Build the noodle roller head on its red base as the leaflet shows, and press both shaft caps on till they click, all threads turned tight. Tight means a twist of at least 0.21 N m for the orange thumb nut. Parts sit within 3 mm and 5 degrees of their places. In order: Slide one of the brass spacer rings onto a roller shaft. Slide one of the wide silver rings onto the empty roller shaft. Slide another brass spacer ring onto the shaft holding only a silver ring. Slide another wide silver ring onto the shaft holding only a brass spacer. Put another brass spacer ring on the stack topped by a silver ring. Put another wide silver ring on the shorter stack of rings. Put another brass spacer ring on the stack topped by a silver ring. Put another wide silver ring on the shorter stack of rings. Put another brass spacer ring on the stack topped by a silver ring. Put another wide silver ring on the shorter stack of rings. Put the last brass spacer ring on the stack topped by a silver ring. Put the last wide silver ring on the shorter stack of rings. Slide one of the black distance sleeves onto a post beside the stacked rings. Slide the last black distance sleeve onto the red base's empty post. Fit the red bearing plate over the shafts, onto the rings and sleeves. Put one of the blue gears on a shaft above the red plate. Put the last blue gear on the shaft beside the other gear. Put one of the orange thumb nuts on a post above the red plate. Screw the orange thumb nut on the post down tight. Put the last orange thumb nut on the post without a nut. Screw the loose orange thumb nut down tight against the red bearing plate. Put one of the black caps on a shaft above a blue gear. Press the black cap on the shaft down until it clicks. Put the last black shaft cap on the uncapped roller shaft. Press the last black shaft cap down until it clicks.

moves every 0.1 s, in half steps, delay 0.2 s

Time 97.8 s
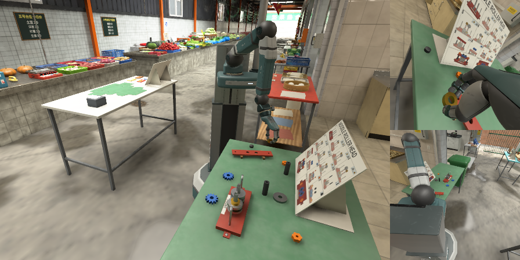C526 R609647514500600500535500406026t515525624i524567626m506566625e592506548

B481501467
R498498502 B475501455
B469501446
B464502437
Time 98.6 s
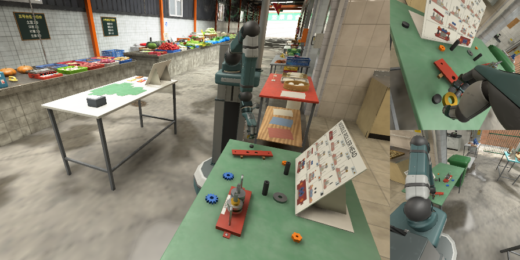C526 R576647530500600500506500400026t515525624i524567626m506566625e570506568

B463502433
B467502441
B472501450
B479501461
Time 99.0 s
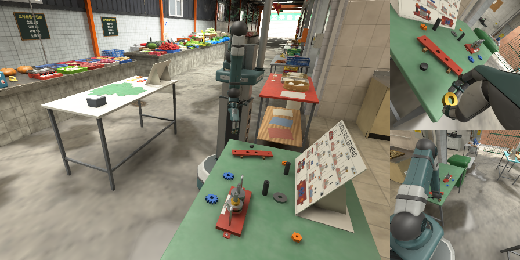C526 R558647546500600500485500401026t515525624i524567626m506566625e559506584

R500500498 B486501474
R500500498 B494500487
R502500498 B502500491
B509500484
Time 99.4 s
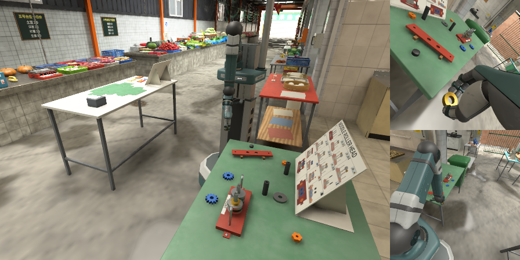C526 R552646553500600500478500403026t515525624i524567626m506566625e556506591

R496502499 B515500470
B520500457
B526499446
B531498437
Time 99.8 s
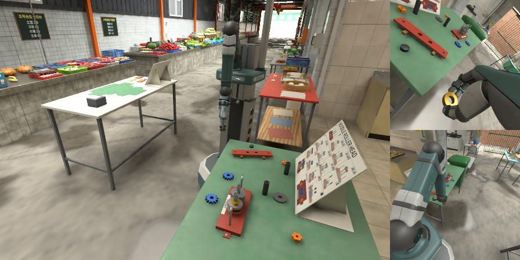C526 R540647551500600500471500404026t515525624i524567626m506566625e547506589

R498500500 B535498430
Rt500511497 B537497425
R498498502 B540497420
B541497419
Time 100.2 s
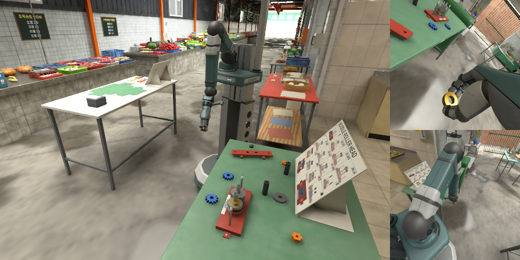C526 R507647551500600500453500412026t515525624i524567626m506566625e521506587

Rt500512497i499493498m501494498 B541497420
Rt500513497i498492498 B540497420
B538497425
Rt501514497 B535497432
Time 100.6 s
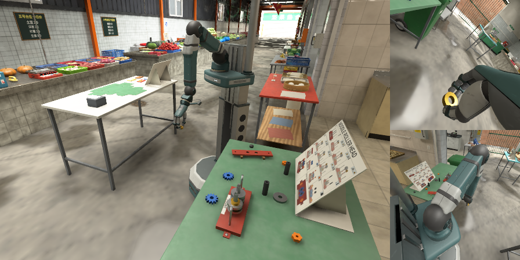C526 R468647560500600500433500425026t515525624i524566625m507566625e491506591

B531498440
B527498449
R502498500 B521498460
B515499472
